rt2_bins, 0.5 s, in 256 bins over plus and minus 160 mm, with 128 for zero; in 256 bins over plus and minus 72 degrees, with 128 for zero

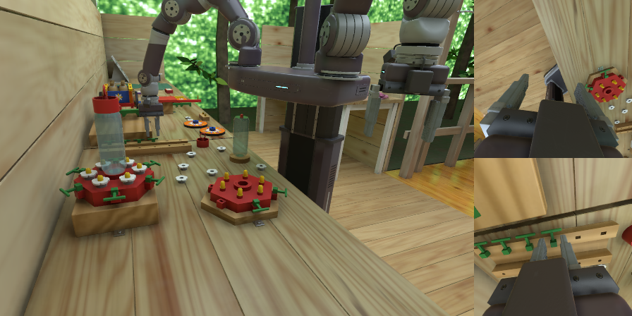R 291 -475 57, 3 7 -100, -92 40 0, 30. L 236 423 267, 1 1 -100, 57 -82 0, 94. Base. Camera 819 589 405, -64 -67 -37, -73 68 4

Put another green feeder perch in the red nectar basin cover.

0 130 130 119 129 128 128 174 128 128 128 128 128 128 0 128 128 128
